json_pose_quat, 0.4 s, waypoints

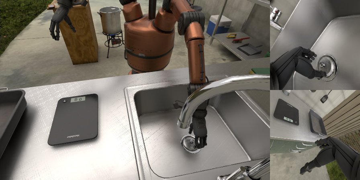R 600 -112 1102, 0 0 -100, 100 0 0, 81, tips 13 -10 103, 18 89 104, 3 90 105, -11 90 102. L 576 574 785, 1 1 -100, -77 -64 -1, 53, tips 13 -5 105, 17 -72 106, 2 -70 105, -11 -69 103. Camera 975 561 1399, -58 -43 -70, -57 82 -2
{"right": {"position": [0.600, -0.112, 1.102], "rotation": [0.000, -0.707, -0.707, 0.000], "gripper": 0.081, "thumb": [0.013, -0.010, 0.103], "index": [0.018, 0.089, 0.104], "middle": [0.003, 0.090, 0.105], "ring": [-0.011, 0.090, 0.102]}, "left": {"position": [0.576, 0.574, 0.785], "rotation": [0.006, -0.905, 0.426, -0.001], "gripper": 0.053, "thumb": [0.013, -0.005, 0.105], "index": [0.017, -0.072, 0.106], "middle": [0.002, -0.070, 0.105], "ring": [-0.011, -0.069, 0.103]}}

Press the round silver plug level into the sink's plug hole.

{"right": {"position": [0.600, -0.112, 1.101]}, "left": {"position": [0.574, 0.573, 0.849], "rotation": [0.006, -0.902, 0.431, -0.001], "gripper": 0.067, "thumb": [0.013, 0.000, 0.105], "index": [0.018, -0.079, 0.106], "middle": [0.003, -0.078, 0.105], "ring": [-0.011, -0.079, 0.102]}}
